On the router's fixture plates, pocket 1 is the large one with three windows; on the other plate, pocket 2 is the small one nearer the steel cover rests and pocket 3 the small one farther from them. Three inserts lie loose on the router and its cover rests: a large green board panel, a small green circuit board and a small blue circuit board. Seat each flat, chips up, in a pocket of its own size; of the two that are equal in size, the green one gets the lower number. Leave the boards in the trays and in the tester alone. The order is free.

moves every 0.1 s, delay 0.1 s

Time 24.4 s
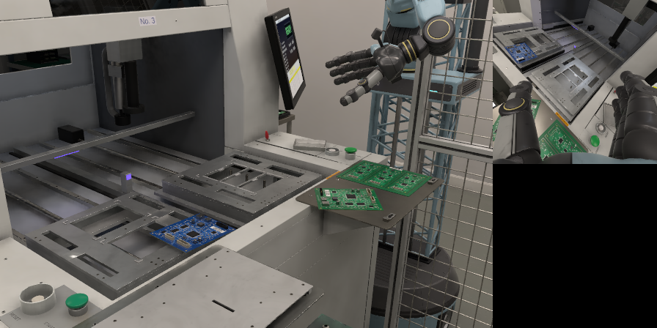C521 R566576596413549510499478598152t500408676i530590678m500590678r470590678e609458667

hold
Ri500503499r500503499
Ri500513494r500513494
Ri500520490r500520490
Ri500528483r500528483
Ri500522485r500522485
Ri500512491r500512491
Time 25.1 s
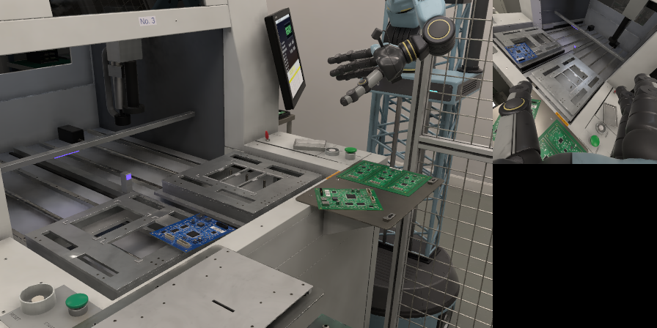C521 R566576596413549510499478598152t500407676i530615665m500590678r470615665e609458667

Ri500506495r500506495
Ri500503497r500503497
hold
Ri500502498r500502498
R499500500i500504496r500504496
R498499499499499499500
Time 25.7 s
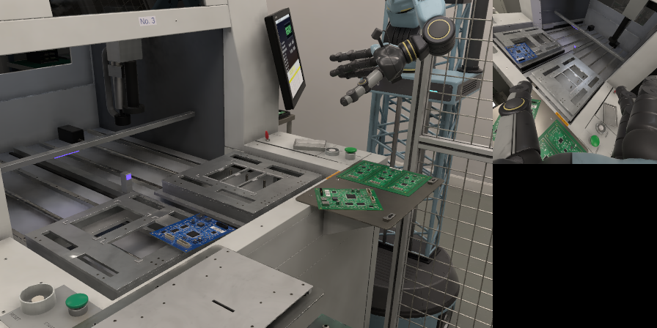C521 R566576596413549510499478598152t500407676i530621660m500590678r470621660e609458667

R497499497499497499500
R496498497499496499500
R494498496498495498500
R493498495498495498500
R492497494498494497500
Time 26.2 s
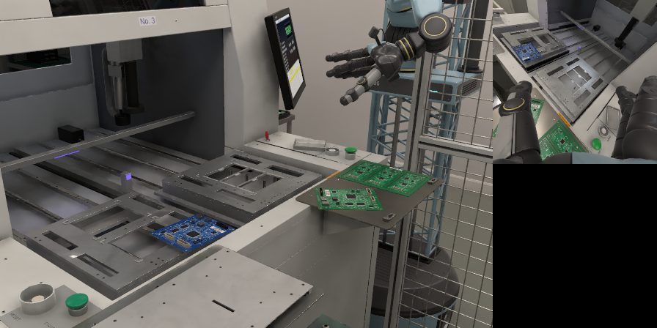C521 R564575594414551504493480598152t500407676i530622660m500590678r470622660e609457670

R493497493497492497500
R492495493497491497500e507490517
R493494493497490497500e508489517
R493494492498489497500e507489519
R494493492498488497500e507489521
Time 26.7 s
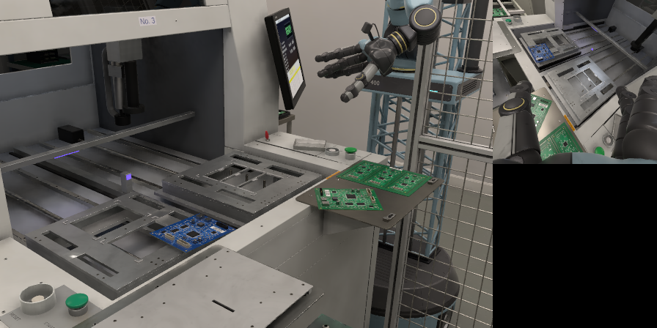C521 R560574590417555489478485596152t500407676i530622660m500590678r470622660e611453677

R494492492498488496500
R496491493498487496500
R498492494498486497500
R500491496499485497500
R502491497500484497500
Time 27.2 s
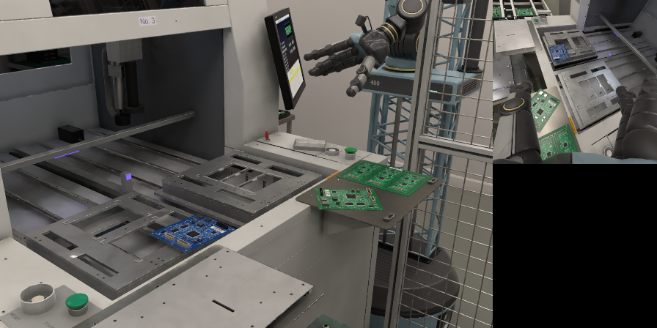C521 R558570586425559470456489589152t500407676i530622660m500590678r470622660e614447687

R504492499501483497500
R506492501501483497500
R510494500502482497500
R518499493504477498500
R529506481507470500500
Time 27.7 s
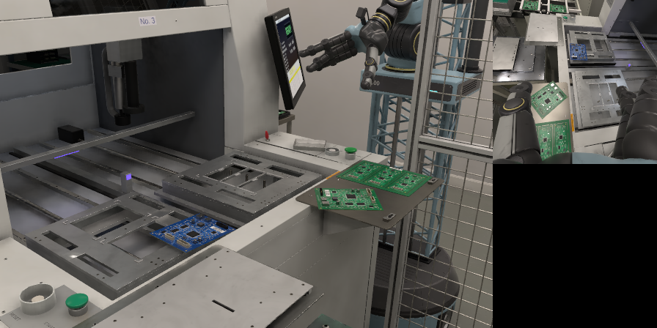C521 R562566585440563450431490571152t500407676i530622660m500590678r470622660e622442699

R538512473509465502500
R545515471510463503500e485504496
R547516476510463504500e481505496
R547515483509463504500e481505497
R547515490508463504500i500503497e482506497
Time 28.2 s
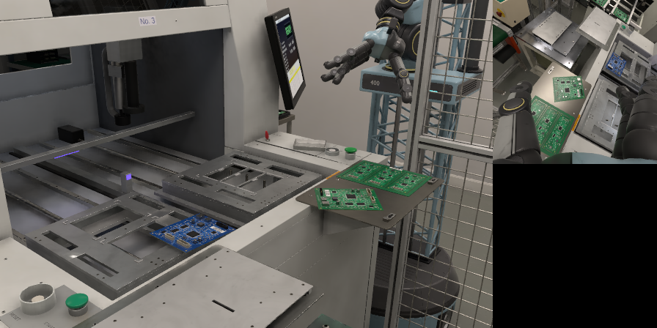C521 R584573572473571435404478516152t500407676i530622660m500590678r470622660e619443699

R544515496508464504500i500504496
R541515501508465504500
R536514506508467504500
R527515511507470502500
R515515515507476498500
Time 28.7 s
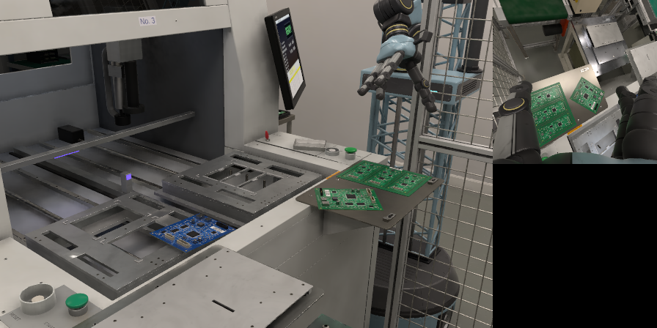C521 R605581573506580440415472455152t500407676i530621660m500590678r470622660e611446698

R501516518507483494500
R493515518507488493500
R490514518507491493500
R489511518506492493500e473512503
R489509517505493494500e473512505
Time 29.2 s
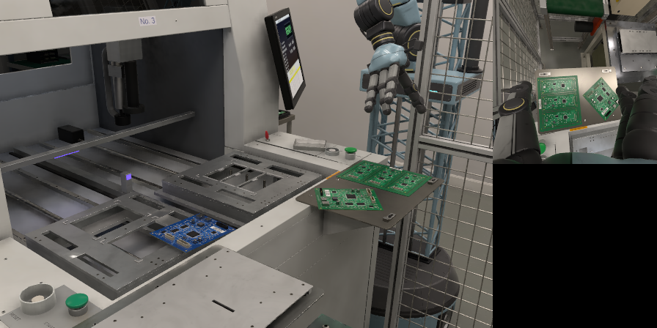C521 R606589582527584454428486432152t500407676i530621660m500590678r470622660e598451698

R490508517505494495500e477511505
R492507515504495495500
R493506513504495496500
R493505512503496497500
R495504510502497497500
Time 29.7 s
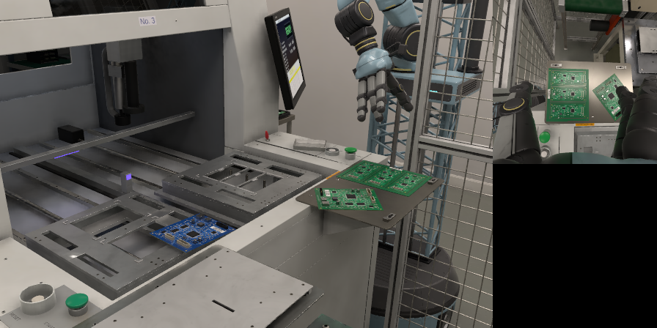C521 R601592590539584463435497424152t500407676i530621660m500590678r470622660e587456701

R497502507502498498500
R497501504e494503502
R499501502501499499500e495502501
Re497501501
R500500500500500500500
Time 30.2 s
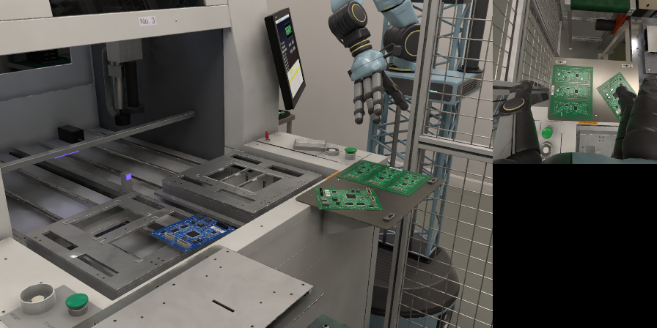C521 R600593593542584466437500422152t500407676i530621660m500590678r470622660e583457702

hold
hold
R500501500
R500506500e499507501
R500514500e499514501
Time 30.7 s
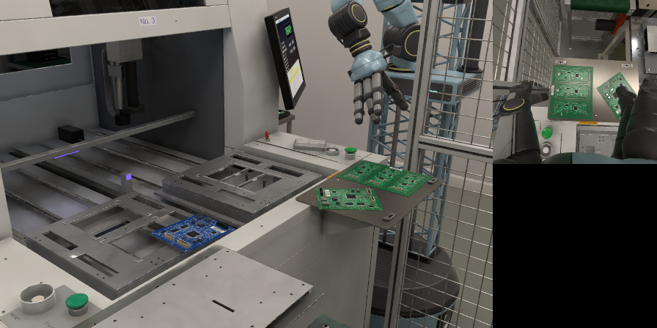C521 R600593593542584466437500422152t500407676i530621660m500590678r470622660e584457702

R500521500e499521500
R500526500e497524499
R500527500e497525498
R500524500e499523499
R500521500e501521500
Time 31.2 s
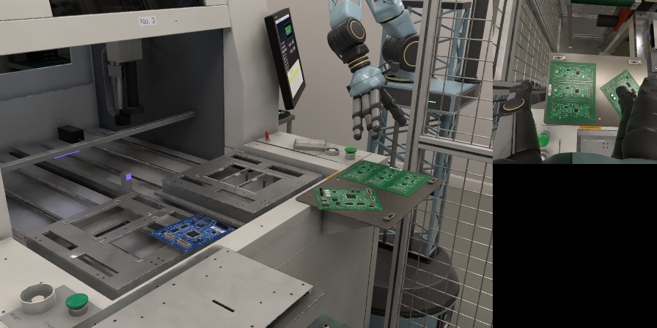C521 R600606593542584466437500422152t500407676i530621660m500590678r470622660e582468701

R500521501e501521500
R500521501e500521500
R500521500e500521500
R500520500e501521500
R500521500e500522500
